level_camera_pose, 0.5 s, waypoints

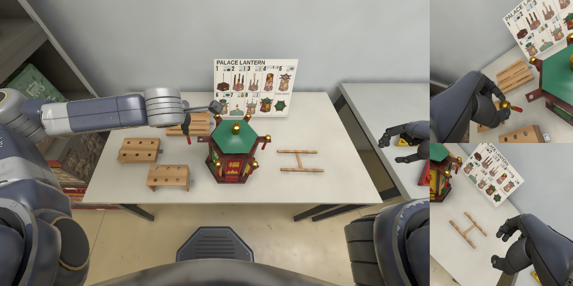R 505 420 240, 0 100 0, -25 0 97, 36, tips 14 21 124, 24 72 125, 6 72 125, -9 40 66, -21 39 60. L -94 441 341, -1 100 0, 12 0 -99, 8, tips 15 -30 124, 16 -60 125, 7 -45 63, -10 -43 56, -22 -42 51. Base. Head 0 57. Camera 753, 0 84 54, 100 0 0
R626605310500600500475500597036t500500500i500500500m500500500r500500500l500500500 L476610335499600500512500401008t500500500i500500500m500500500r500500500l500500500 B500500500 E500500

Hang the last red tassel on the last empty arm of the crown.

Rl501500500 L487610342499600500500500400000t501489497i502511497 E501499
